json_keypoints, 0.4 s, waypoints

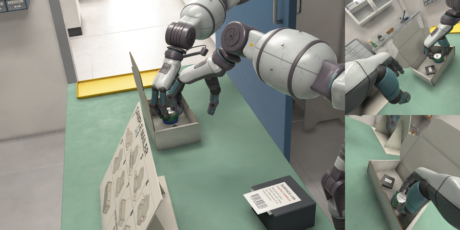R 650 -273 911, 0 1 -100, 87 50 1, 34, tips 21 28 153, 30 84 155, 6 82 155. L 645 -29 1038, 8 -5 -100, -86 50 -9, 68, tips 21 -14 153, 30 -102 155, 6 -103 154. Base. Camera 1037 1036 1675, -25 -83 -50, -94 34 -9
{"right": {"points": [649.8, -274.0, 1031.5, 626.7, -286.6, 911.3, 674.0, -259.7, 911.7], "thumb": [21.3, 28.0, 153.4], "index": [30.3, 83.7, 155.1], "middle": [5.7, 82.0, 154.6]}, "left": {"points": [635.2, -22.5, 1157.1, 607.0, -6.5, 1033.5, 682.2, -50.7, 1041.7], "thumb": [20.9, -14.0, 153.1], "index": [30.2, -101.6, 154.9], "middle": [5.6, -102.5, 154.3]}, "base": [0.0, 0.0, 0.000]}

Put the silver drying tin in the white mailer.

{"right": {"points": [649.3, -274.3, 1030.5, 623.2, -288.8, 910.3, 676.5, -258.4, 910.7], "thumb": [21.3, 24.0, 153.3], "index": [30.3, 87.9, 155.1], "middle": [5.7, 86.9, 154.5]}, "left": {"points": [635.1, -22.7, 1156.7, 606.7, -6.6, 1033.2, 682.2, -51.0, 1041.4], "thumb": [21.0, -13.7, 153.1], "index": [30.2, -101.8, 154.9], "middle": [5.6, -102.7, 154.3]}}
